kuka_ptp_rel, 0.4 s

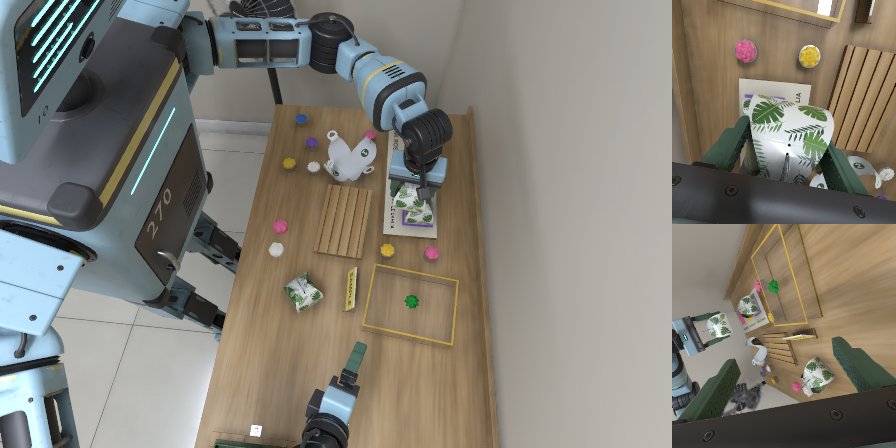R joints 63 63 -62 99 -60 52 -156, 473 -232 987, 17 80 -57, -11 -56 -82, 100. L joints 89 29 -81 79 -101 90 136, 542 174 970, 0 -1 -100, -100 6 0, 70. Torso joints 500. Base. Camera 483 -328 1735, -11 46 -88, 98 18 -3

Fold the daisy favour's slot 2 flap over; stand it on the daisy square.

R: PTP_REL {A1 -0.76, A2 1.25, A3 0.54, A4 0.32, A5 0.80, A6 -0.18, A7 -0.82}
L: PTP_REL {A1 -2.72, A2 7.58, A3 0.68, A4 -3.30, A5 -0.41, A6 -3.27, A7 -5.92}
L: GRIP(67.5)
